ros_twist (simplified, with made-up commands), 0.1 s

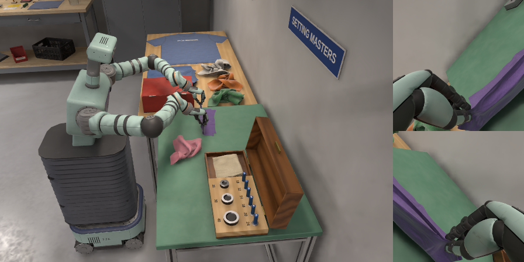R 627 -91 909, 23 -2 -97, 97 -3 23, 0, tips 12 31 105, 20 41 105, 3 41 105. L 638 110 911, 23 -2 -97, -97 7 -23, 0, tips 12 -31 105, 18 -41 105, 3 -40 105. Base. Camera 482 -1397 1847, 7 80 -60, 100 -10 -2

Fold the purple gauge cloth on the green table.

right_twist: {linear: {x: -0.070, y: 0.003, z: -0.055}, angular: {x: -0.01, y: -0.17, z: 0.00}}
right_gripper: {position: 0.000}
right_thumb: {thumb_x: 0.000, thumb_y: 0.000, thumb_z: 0.000}
right_index: {index_x: 0.000, index_y: 0.000, index_z: 0.000}
right_middle: {middle_x: 0.000, middle_y: 0.000, middle_z: 0.000}
left_twist: {linear: {x: -0.069, y: 0.001, z: -0.055}, angular: {x: -0.02, y: -0.17, z: 0.00}}
left_gripper: {position: 0.000}
left_thumb: {thumb_x: 0.000, thumb_y: 0.000, thumb_z: 0.000}
left_index: {index_x: 0.000, index_y: 0.000, index_z: 0.000}
left_middle: {middle_x: 0.000, middle_y: 0.000, middle_z: 0.000}
cmd_vel: {linear: {x: 0.000, y: 0.000}, angular: {z: 0.00}}
